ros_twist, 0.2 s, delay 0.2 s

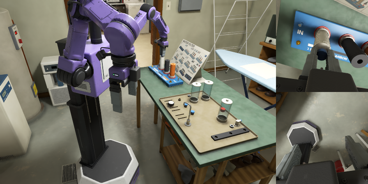R 419 -383 416, 0 0 -100, 0 -100 0, 94. L 214 730 179, 0 0 -100, 79 -62 0, 22. Base. Camera 653 -813 736, -35 78 -51, 92 40 -1

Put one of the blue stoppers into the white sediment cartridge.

right_twist: {linear: {x: 0.000, y: 0.000, z: 0.000}, angular: {x: 0.00, y: 0.00, z: 0.00}}
right_gripper: {position: 0.094}
left_twist: {linear: {x: 0.000, y: 0.000, z: -0.012}, angular: {x: 0.00, y: 0.00, z: 0.00}}
left_gripper: {position: 0.000}
cmd_vel: {linear: {x: 0.000, y: 0.000}, angular: {z: 0.00}}
